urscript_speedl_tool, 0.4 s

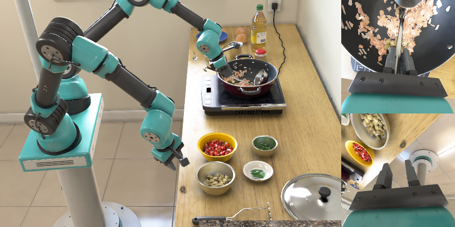R -57 918 1088, 24 94 24, -66 34 -67, 32. L 197 939 1728, 49 87 6, 1 6 -100, 15. Camera 1098, -4 55 83, 100 8 0

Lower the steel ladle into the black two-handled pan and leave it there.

speedl(in_tool([0.000, 0.000, 0.000, 0.00, 0.00, 0.00]), a=5) # right
rq_move(167) # right
speedl(in_tool([-0.012, 0.001, 0.021, 0.00, 0.00, 0.00]), a=5) # left
rq_move(255) # left
